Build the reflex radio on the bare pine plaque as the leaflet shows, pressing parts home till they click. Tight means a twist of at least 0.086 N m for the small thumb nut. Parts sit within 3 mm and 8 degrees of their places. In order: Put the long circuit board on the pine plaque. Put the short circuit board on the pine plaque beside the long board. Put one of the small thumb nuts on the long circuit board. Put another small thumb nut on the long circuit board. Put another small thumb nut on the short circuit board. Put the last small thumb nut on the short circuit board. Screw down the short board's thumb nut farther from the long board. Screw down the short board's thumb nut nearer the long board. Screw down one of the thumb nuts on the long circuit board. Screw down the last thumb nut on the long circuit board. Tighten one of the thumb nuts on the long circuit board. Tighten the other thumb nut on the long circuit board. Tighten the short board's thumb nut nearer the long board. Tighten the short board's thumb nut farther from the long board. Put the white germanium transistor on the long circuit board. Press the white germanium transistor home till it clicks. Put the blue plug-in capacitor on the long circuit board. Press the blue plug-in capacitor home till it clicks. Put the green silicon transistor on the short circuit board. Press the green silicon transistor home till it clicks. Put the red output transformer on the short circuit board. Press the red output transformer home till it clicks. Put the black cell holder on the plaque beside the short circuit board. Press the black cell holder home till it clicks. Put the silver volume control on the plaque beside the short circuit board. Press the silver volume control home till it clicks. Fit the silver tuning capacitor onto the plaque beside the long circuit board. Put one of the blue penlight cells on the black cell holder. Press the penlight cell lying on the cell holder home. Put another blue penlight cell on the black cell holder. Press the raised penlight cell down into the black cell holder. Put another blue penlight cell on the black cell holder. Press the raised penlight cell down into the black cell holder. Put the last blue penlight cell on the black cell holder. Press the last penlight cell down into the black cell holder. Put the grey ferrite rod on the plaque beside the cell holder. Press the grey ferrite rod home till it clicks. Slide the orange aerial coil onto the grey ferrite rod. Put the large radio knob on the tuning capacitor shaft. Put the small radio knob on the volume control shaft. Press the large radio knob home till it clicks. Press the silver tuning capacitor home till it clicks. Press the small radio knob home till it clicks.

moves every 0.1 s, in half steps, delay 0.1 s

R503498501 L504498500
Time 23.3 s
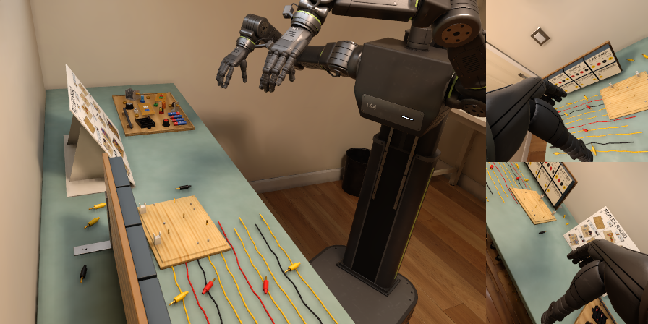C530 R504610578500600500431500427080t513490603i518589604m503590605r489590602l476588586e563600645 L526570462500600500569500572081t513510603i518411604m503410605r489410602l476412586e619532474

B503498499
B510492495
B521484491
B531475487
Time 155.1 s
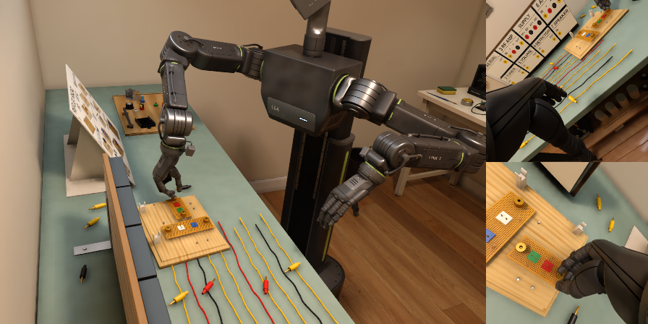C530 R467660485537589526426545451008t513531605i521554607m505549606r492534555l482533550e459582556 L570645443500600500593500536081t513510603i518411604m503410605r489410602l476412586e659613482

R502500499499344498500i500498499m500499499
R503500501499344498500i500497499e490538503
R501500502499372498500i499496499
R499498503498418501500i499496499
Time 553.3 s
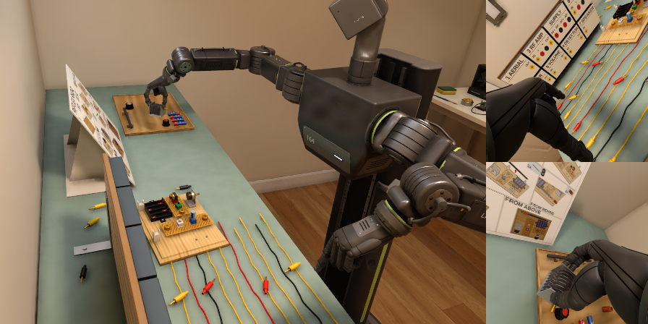C530 R436642592499600502403499522040t513514604i520566605m505567605r491536547l482535542e528600617 L556628382500600500600500508060t513511603i513412604m505464562r491467556l482467551e650607391

R565500328499460498500
R565500328499460498500
R564500330502462499500
R564500330502464499500
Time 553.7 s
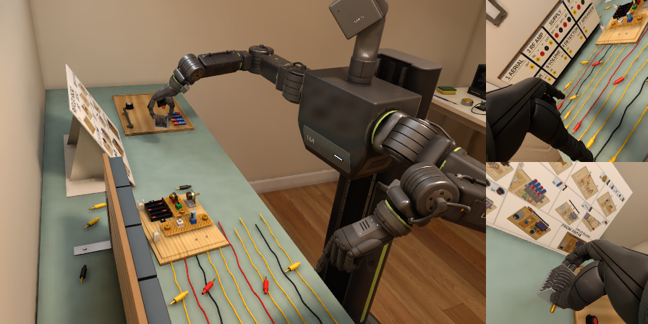C530 R444642568499600502400499504040t513514604i520566605m505567605r491536547l482535542e526599616 L556628382500600500600500508060t513511603i513412604m505464562r491467556l482467551e650607391

R564500330500468500500
R563500329499470498500
R563502329499472498500
R564502330499474498500e387492415 Le500502500
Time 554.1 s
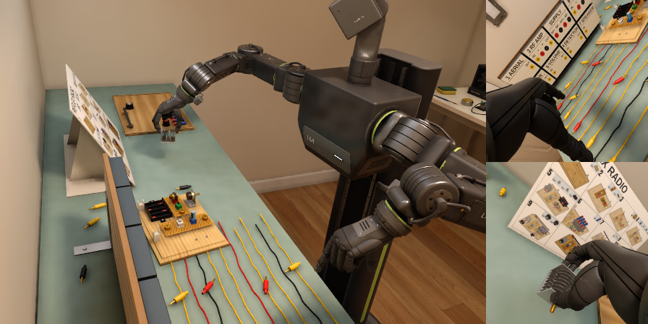C530 R454642542498600503401499485040t513514604i520566605m505567605r491536547l482535542e514598611 L556628382500600500600500508060t513511603i513412604m505464562r491467556l482467551e650607391

R562502331500478500500e383490397
R564502330500480500500e383474379
R563502333500482500500e388454359
R563502333500484500500e399436336
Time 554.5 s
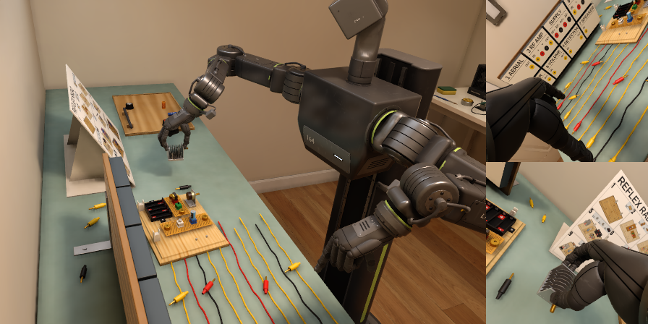C530 R463643515499600503404499473040t513514604i520566605m505567605r491536547l482535542e496596596 L556628382500600500600500508060t513511603i513412604m505464562r491467556l482467551e650607391

R564502335500486500500e417416322
R564502335500486500500e440398306
R562502336500486500500e469386297
R561502334500486500500e499384289
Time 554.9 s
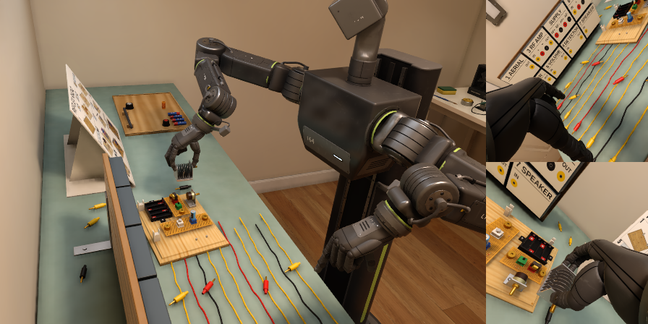C530 R473644488499600503406500465040t513514604i520566605m505567605r491536547l482535542e481585569 L556628382500600500600500508060t513511603i513412604m505464562r491467556l482467551e650607391

R559502335500486500500e524400290
R560504337500486500500e534434307
R556510350498488501500e535476331
R550520366498490501500e530510361
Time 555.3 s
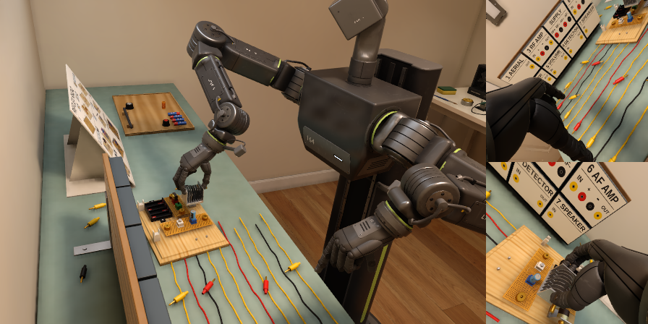C530 R482644462498600504409500458040t513514604i520566605m505567605r491536547l482535542e482569536 L557628382500600500600500508060t513511603i513412604m505464562r491467556l482467551e650608391

R539540403497492499500e519532395
R525554438497494499500e504552431
R515546471e496548464
hold
